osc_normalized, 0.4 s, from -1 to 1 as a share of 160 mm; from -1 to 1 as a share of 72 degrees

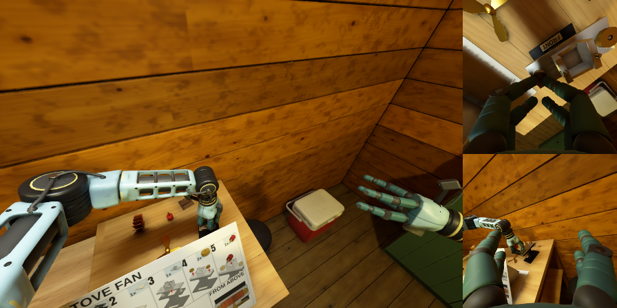R 437 -329 370, 60 80 -7, 73 -58 -37, 112, tips 19 -66 131, 19 66 131, -19 66 131, -19 -66 131. L 457 103 133, 0 0 -100, 95 -31 0, 5, tips 19 11 131, 19 -11 131, -19 -11 131, -19 11 131. Base. Camera 137 4 713, 78 5 -62, 7 -100 0

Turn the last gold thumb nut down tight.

[0.000, 0.000, 0.000, 0.000, 0.000, 0.000, -1.00, 0.000, 0.000, 0.000, 0.000, 0.000, 0.000, 0.000, 0.000, 0.000, 0.000, 0.000, 0.000, -0.054, 0.086, -0.002, -0.003, 0.004, -0.694, 0.89, 0.000, 0.000, 0.000, 0.000, 0.000, 0.000, 0.000, 0.000, 0.000, 0.000, 0.000, 0.000, 0.000, 0.000, 0.000]
